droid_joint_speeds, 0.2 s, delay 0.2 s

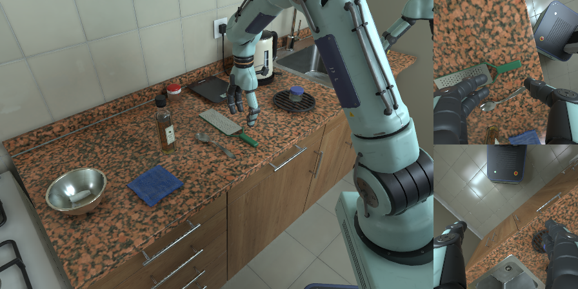R joints -36 31 1 79 -47 99 -79, 531 23 297, 0 0 -100, 0 100 0, 152, tips 0 -92 177, 15 90 178, -15 90 178. L joints 21 14 -9 103 -35 65 -10, 464 519 116, -1 -3 -100, -88 -48 2, 72, tips 0 48 176, 15 -46 178, -15 -46 178. Torso joints 528. Camera -369 538 658, 77 7 -63, 7 -100 -2

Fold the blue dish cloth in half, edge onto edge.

[0.00, 0.00, 0.00, 0.00, 0.00, 0.00, 0.00, 0.00, 0.000, 0.000, 0.000, 0.000, 0.000, 0.000, 0.000, 0.000, 0.000, 0.32, -0.14, -0.19, 0.07, 0.14, -0.06, -0.29, 0.52, 0.000, 0.000, 0.000, 0.000, 0.000, 0.000, 0.000, 0.000, 0.000, 0.000]
